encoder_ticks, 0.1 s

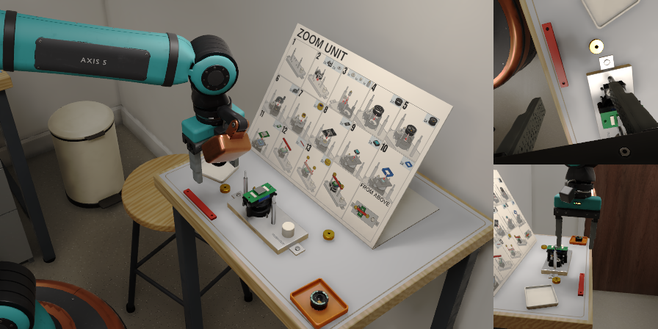R joints 30 -11 117 0 74 68, 470 -234 106, 0 0 -100, 99 -13 0, 74. Camera -96 -921 814, 54 57 -62, 72 -69 -1
2386,1920,3374,2046,2895,2822,74

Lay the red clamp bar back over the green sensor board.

2361,1894,3443,2048,2854,2844,74
